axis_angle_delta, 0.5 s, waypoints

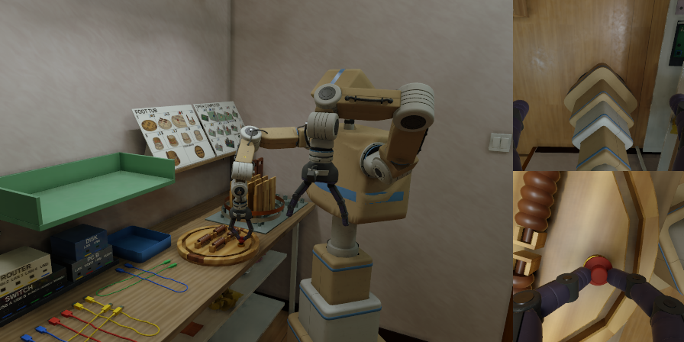R 377 -183 74, -10 -18 -98, -88 48 0, 12, tips 0 -14 146, 0 14 147. L 335 403 375, 0 0 -100, 77 -64 0, 126, tips 0 75 146, 0 -74 147. Base. Camera 766 1233 716, -29 -93 -24, -95 30 2

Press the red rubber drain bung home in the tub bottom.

right position: 0.3 0.0 -0.7; rotation: 0.93 0.35 -0.08 5.4; gripper: 0.0; thumb: 0.0 0.3 -0.1; index: 0.0 -0.5 -0.1
left position: 0.0 -0.1 0.0
base: 0.0 0.0 0.0
